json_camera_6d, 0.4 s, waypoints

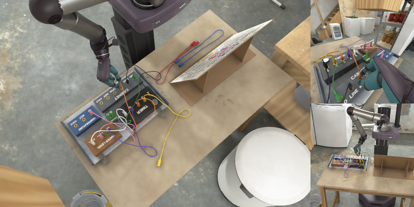R -162 -87 1228, 54 52 66, -34 86 -39, 0, tips 14 37 125, 16 58 127, 7 44 64, -10 42 57, -22 41 51. Base. Camera 1149, -5 -38 -92
{"arm": {"position": [-0.162, -0.087, 1.228], "rotation": [0.769, 0.018, -0.639, -0.343, 0.856, -0.388], "gripper": 0.000, "thumb": [0.014, 0.037, 0.125], "index": [0.016, 0.058, 0.127], "middle": [0.007, 0.044, 0.064], "ring": [-0.010, 0.042, 0.057], "little": [-0.022, 0.041, 0.051]}, "base": [0.000, 0.000, 0.000]}

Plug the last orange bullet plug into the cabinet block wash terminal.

{"arm": {"position": [-0.161, -0.086, 1.230], "rotation": [0.768, 0.017, -0.640, -0.342, 0.857, -0.387], "gripper": 0.000, "thumb": [0.016, 0.057, 0.118], "index": [0.019, 0.039, 0.120], "middle": [0.006, 0.044, 0.064], "ring": [-0.010, 0.042, 0.056], "little": [-0.022, 0.041, 0.051]}, "base": [0.000, 0.000, 0.000]}
